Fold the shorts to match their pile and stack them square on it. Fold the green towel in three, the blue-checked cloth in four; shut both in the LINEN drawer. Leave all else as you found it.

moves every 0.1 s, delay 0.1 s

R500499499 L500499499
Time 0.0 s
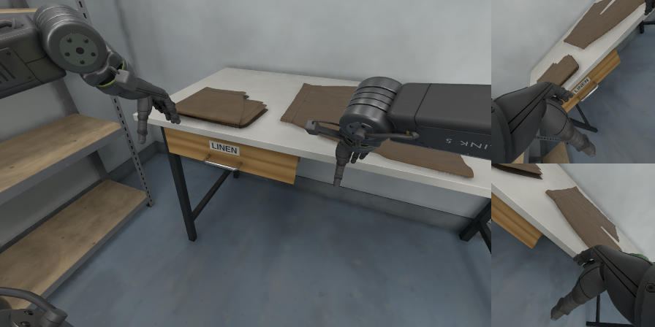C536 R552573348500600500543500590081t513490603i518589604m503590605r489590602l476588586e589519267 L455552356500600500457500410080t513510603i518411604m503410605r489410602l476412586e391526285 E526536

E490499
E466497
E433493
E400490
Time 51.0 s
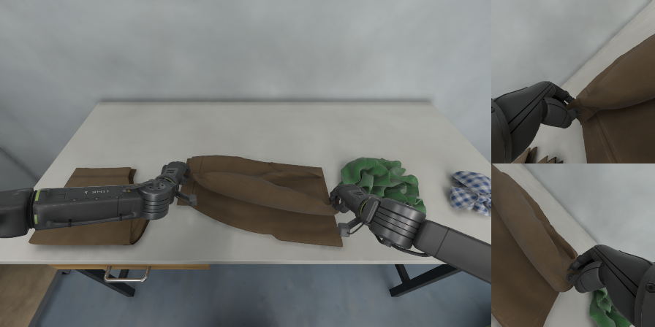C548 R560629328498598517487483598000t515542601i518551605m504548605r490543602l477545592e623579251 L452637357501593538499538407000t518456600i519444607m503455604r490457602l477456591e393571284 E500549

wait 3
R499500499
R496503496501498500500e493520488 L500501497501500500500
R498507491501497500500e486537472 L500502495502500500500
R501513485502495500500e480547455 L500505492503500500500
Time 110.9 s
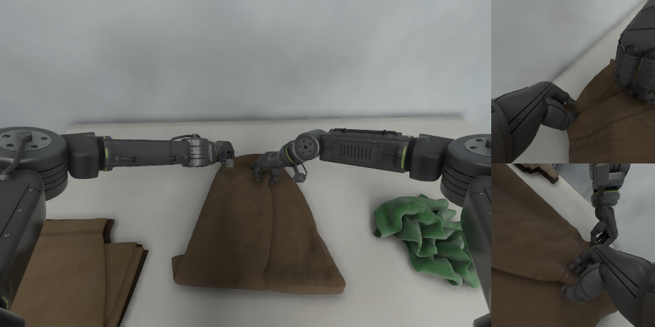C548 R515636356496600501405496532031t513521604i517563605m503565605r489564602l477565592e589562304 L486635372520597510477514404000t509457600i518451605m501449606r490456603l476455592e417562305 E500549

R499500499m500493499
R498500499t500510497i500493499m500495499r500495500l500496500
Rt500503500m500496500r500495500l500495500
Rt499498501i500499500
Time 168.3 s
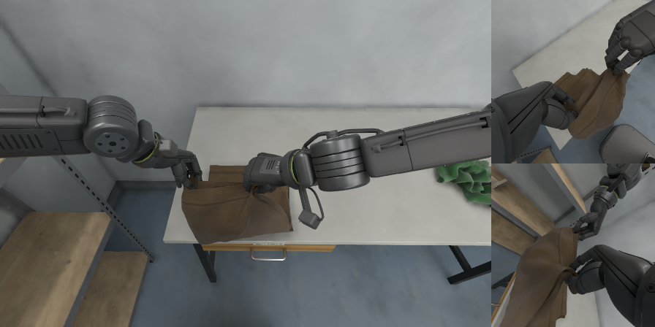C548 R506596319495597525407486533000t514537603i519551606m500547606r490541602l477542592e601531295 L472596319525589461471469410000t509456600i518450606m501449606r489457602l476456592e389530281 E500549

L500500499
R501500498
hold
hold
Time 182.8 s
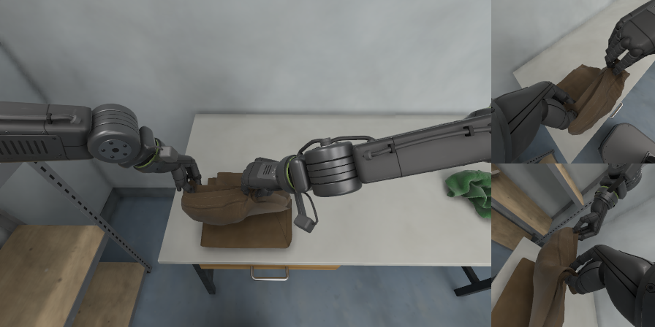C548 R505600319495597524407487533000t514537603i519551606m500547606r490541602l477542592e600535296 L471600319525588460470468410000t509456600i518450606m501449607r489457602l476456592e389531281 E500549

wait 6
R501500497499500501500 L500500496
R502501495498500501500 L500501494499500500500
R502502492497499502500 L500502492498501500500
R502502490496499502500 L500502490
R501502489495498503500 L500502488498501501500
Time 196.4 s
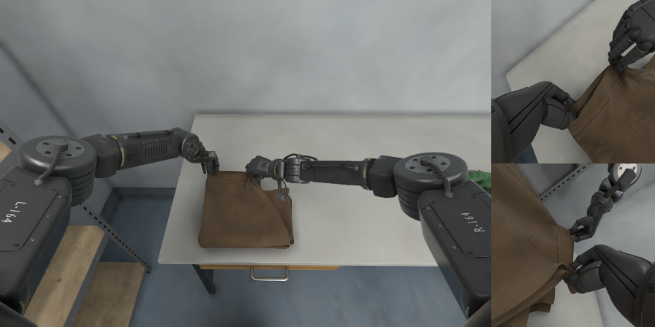C548 R506652372485591539410471532000t515537603i520551606m502548607r490540602l477541592e577574305 L472652371515593468475472407000t509456600i518450606m501449607r489457602l476456592e425568306 E500549

R500508502 L499508502
R501503501501501500500 L500503500i498526487
hold
hold
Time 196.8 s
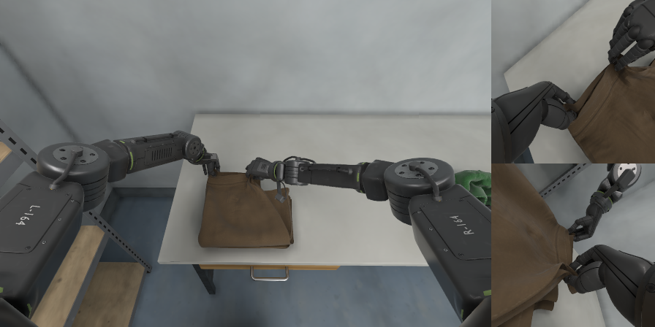C548 R506655373484591539410470532000t515537603i520551606m502548607r490540602l477541592e575578305 L472655373514594468475472407000t509456600i518450606m499449606r489458602l476456592e429572306 E500549

R500499498 Lt509473480
R500500498 L500499498
R500504498499499500500 L500504499501500501500
R501509499499498499500 L500509499502499501500
R501514499498497499500 L500515500503499502500
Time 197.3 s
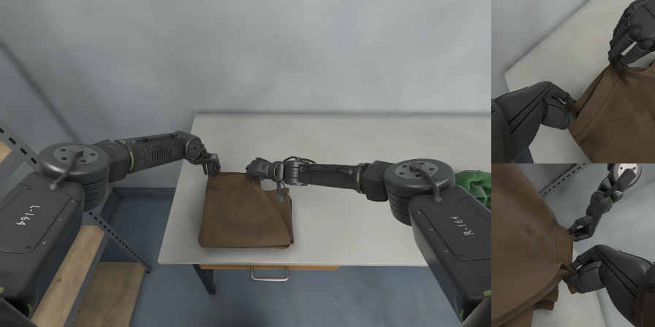C548 R506656373484591539410471532000t515537603i520551606m502548607r490540602l477541592e574578305 L472655373514594469475473407000t509456600i519450606m499449606r489458602l476456592e429572306 E500549

R502517500497496499500 L500517501503499502500t509473481i497525488
R502513499497496499500t502527484i497478491m502488494r500502500l500502500 L500513500503500502500t507481488i498520491m505512494r500499500l500499500
R502506499498497499500t499509496i498489496m501495497r500506500l499505500 L500507500t504499500i498509497m504507497r500496500l500496500
Rt498493501i499498498m501502498r500510500l499508500 Lt503513504i499501499m503501498r500492500l500494500
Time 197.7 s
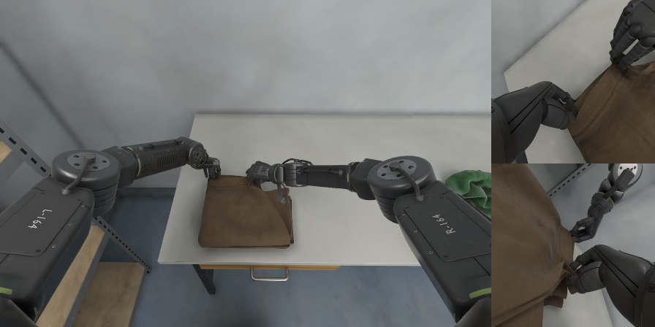C548 R506661373483592536408472529000t515537603i519551606m503548607r490540602l477542592e568578307 L472661374512595472477475406000t510456600i518450606m500449607r489457602l476456592e432575306 E500549

R501500498t497491502i499498499l500509500 Lt504516505i500500499m502501498r500493500
Rt497492501i499498499m500502499l501506500 Lt504516504l500495500
Rt498493500i499500499m500502499r500503500l501505500 Lt503512502i500499499m501500499r500498500l500496500
Rt499495500i499501499m500503500r500504500l500504500 Lt502510501i500497500m500498500r500497500l500495500
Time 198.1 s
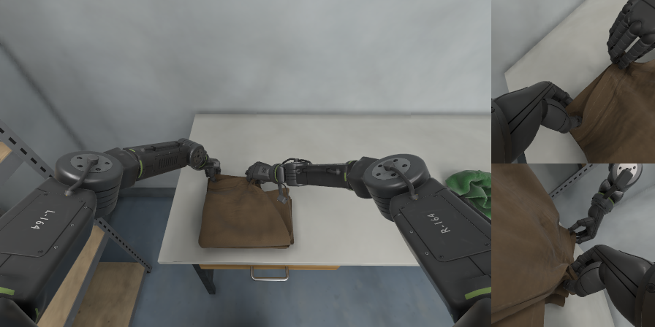C548 R507662373484592535408473528009t513529605i518551606m503550605r490550602l477551592e567578307 L472662374512595473477476406008t513471604i517450605m503450605r489449602l476450592e433576306 E500549

Rt500498500r500503500 Lt501507500
Rt501501500i500501500m500501501
Rt501499500i500504500m500503500r500503500l500503500 Lt499504499i500497500m500496500r500497500l500497500
R501499499m500502500 L500498499t499503500
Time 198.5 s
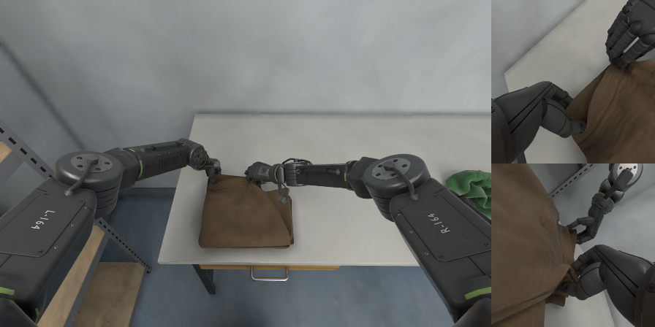C548 R507662373484592535408473528015t512525605i517553605m503553605r490553602l477555592e567578307 L472662374512595473477476406019t514479605i517447605m503448605r489447602l476445592e433576306 E500549

hold
R501498498i501500500 Lt499500500
Rt500497500i501502500m500503500r500503500l500503500 L500499498t499501500i500497500m500497500r500497500l501497500
R501498498 L500499498501500500500t498501500
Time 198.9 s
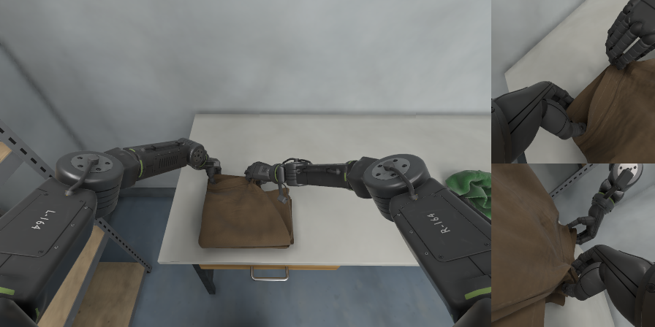C548 R507662373484592535408473528019t513524605i517556605m503555605r490556602l477557592e567578307 L472662374512595473477476406024t514482605i518445605m503445605r489444602l476443592e433576306 E500549

R502499499t500497500 L500499499t499502500i500497500m500497500r500497500l500497500
R507499499499499498500t500498500i500502500m500502500r500502500l500502500 L500499504504499500500
R513499499499498497500t500497500i500502500m500502500r500502500l500502500 L500498510507499500500i500498500m500498500r500498500l500498500
R520498500499497496500t500498500 L500498516509499500500
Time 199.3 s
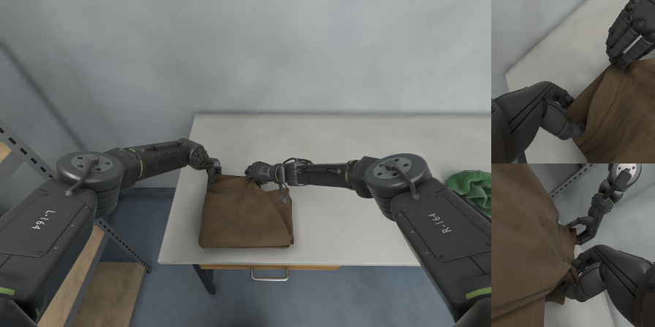C548 R507661373484592535408473528025t512521605i518558605m503558605r490558602l477560592e568577307 L472662375512596473477476406028t513482605i518442605m503441605r489441602l477440592e433576306 E500549

R524498500499497496500t500497500i500502500m500502500r500502500l500502500 L499497519509499501500t499503499i500498500m500498500r500498500l500497500
R523497500498500496500l500502500 L499496517508498501500l500498500
R519496499497503496500t500497500i499502500m500503500r500503500l500503500 L500495512508499501500t499503500i500497500m500497500r500497500l500497500
R515493498496507497500m500502500 L499491508507499501500t500502500i500498500m500498500r500498500
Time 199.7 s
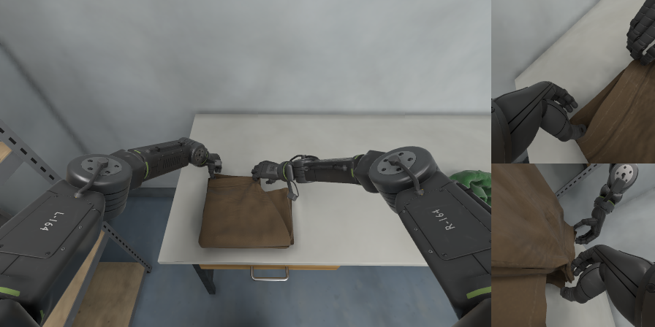C548 R515661374487594533406478525031t512518605i518562605m503561605r489561602l477563592e569574308 L471661382511598484478486403032t512484604i518439605m503439605r489439602l477437592e437578306 E500549

R512489497495511497500t500497500i499502501m500503500r500503500l500503500 L499487505507499502500i500497500m500497500r500497500l500498500e498486505
R510483497495513497500i500502501 L498482503506499502500t501500500
R509479497495514497500t500498500i500502500m500502500r500502500l500502500 L498478501506499502500i500498500m500498500r500498500l500498500
R507477497496512497500i501500500 L498477499505500502500
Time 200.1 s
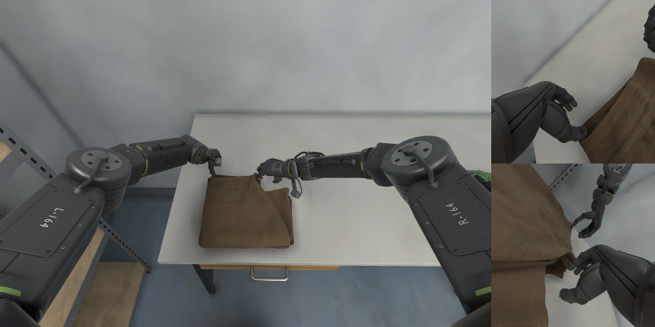C548 R520658373495596529409484537037t512515605i517565606m503564605r489564602l477566592e573568309 L471658385510599492480494402037t512486604i518436605m503436605r489436602l477435592e436574307 E500549

R505479497496511498500t500499500i500500499m500501500r500501500l500501500 L499478498504500502500t500501500i500499500m500499500r500499500l500498500e489484502
R502482497497508498500r500501500 L500482497503500501500
R501487497497506499500 L500486497
R500491498i500501500 L500491498501500500500
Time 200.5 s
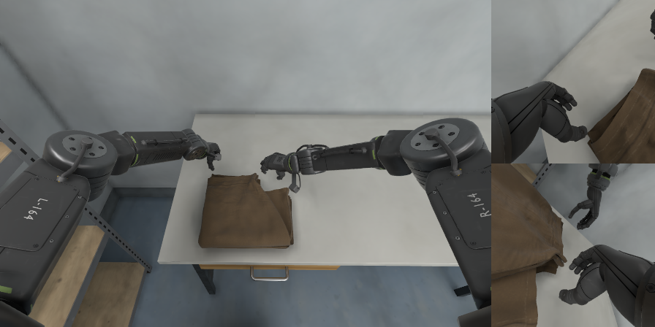C548 R522651373501597524414488550039t512514605i517565605m503565605r489566602l477567592e576560309 L470651386507600497480499402039t513487604i518435605m503435605r489435602l477432592e431567308 E500549

R500496498499502500500
R500498498
hold
hold
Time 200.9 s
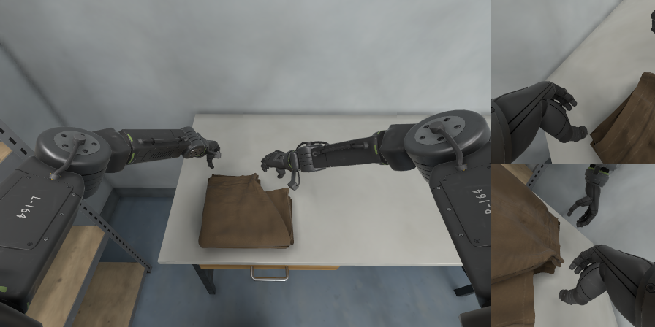C548 R522649373502597523416490553039t512514605i517566605m503565605r489566602l477567592e577557309 L470649386507600498480500402039t513487604i518435605m503435605r489434602l477432592e430565308 E500549

R506495497500503501500t501499500m500501500l500501500 L495495492501500501500i500499500m500499500r500499500e490499498
R513491494499506502500t501498500i500501500m500502500r500502500l500502500 L489491487502501501500t500501500i500498500m500498500r500498500l500499500e478495495
R523484491498511503500t500498500 L481484480502503501500e465489491
R529480487498515504500t500498500i500502500m500502500r500502500l500502500 L476479475503504501500t500502500i500498500m500498500r500498500l500498500e459484488
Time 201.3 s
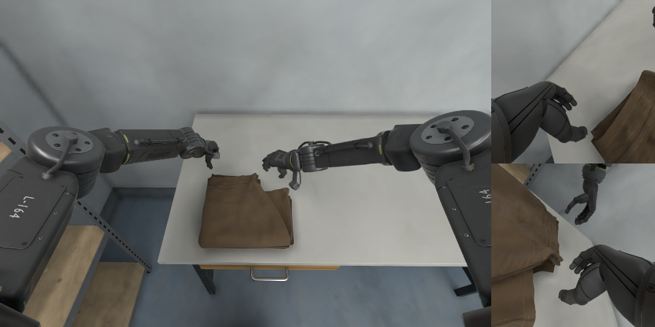C548 R524648372502597522418489556041t513513605i517566605m503566605r489566602l476568592e579557308 L469648384506600499480500402040t513487604i518434605m503434605r489434602l477432592e427564307 E500549

R534477486498518505500e540492480 L472476472503504501500m500499500
R535477485497518506500t500498500i500502500r500502500l500502500e539493478 L471476470503504501500t500502500i500498500m500499500r500498500l500498500
R536476486497518506500m500501500r500501500e535490478 L471476470502504501500m500499500
R535477486497518506500t500498500i500502500m500502500r500502500e534493476 L471477470502504501500t500502500i500498500m500498500r500498500l500498500
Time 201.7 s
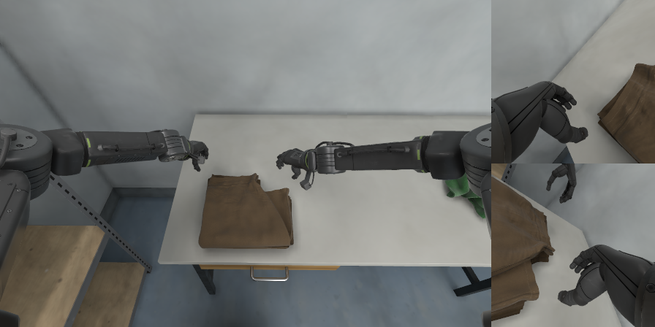C548 R535641368501598519431487571044t513511605i517568605m503568605r489568602l476571592e594555302 L460641376505600503476504403044t512489604i518432605m503432605r489432602l477430592e411559302 E500549

R535477487497518506500 L471478471502504501500
R535477486497518506500t500498500l501501500 L471478471502504501500t500502500
R532479487497517505500 L474479473502504501500m500499500
R528481489497514504500i500501500m500501500r500501500 L477482476502504501500i500499500r500499500l500499500
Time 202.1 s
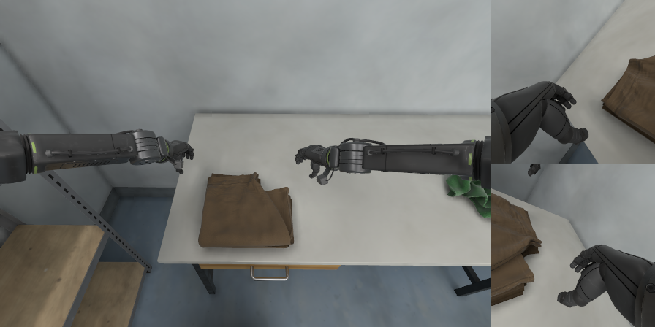C548 R548632364497599516449485585048t513509605i517570605m503570605r489570602l477572592e606551293 L450631367504600506471507405048t512491604i518430605m503430605r489430602l477428592e397552293 E500549

R521486491497511503500 L482486482
R515490494498508502500 L487490487501502501500
R509495496 L492494492
hold
